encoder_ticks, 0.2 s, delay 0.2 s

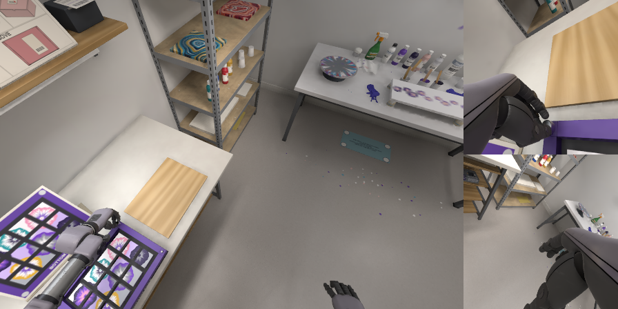R joints -50 14 133 0 -47 0, 214 -318 181, 0 -16 -99, 98 18 -3, 96, tips 15 -12 123, 26 105 124, 5 106 125, -16 106 122, -40 102 103. L joints -23 39 81 29 -24 18, 323 563 65, 0 1 -100, -97 -25 0, 3, tips 15 -35 125, 21 -59 126, 5 -47 123, -11 -40 66, -27 -38 60. Torso joints 787. Base. Camera 228 15 956, 52 11 -85, 21 -98 0
1479,2204,3560,2044,1517,2047,96,15,-12,123,26,105,124,5,106,125,-16,106,122,-40,102,103,1791,2488,2967,2377,1774,2251,3,15,-35,125,21,-59,126,5,-47,123,-11,-40,66,-27,-38,60,787,0,0,2048

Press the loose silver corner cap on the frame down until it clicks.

1476,2212,3562,2043,1517,2056,96,15,-12,123,26,105,124,5,106,125,-16,106,122,-40,102,103,1811,2465,2933,2390,1783,2212,0,15,-42,124,21,-55,124,5,-49,125,-11,-40,67,-27,-38,60,786,0,0,2048
